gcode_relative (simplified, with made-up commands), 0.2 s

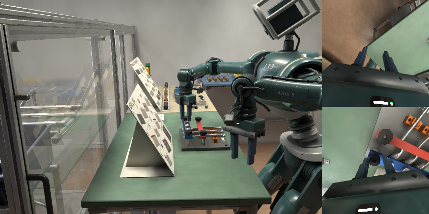R 426 -213 80, 1 1 -100, -58 81 0, 39. L 298 403 134, 0 0 -100, 63 -78 0, 46. Base. Camera 505 1224 493, 3 -97 -24, -100 -2 -4

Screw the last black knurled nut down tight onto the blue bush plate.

T1 G91 G1 X0.0 Y0.0 Z0.0 A0.0 B0.0 C0.2 S0.5
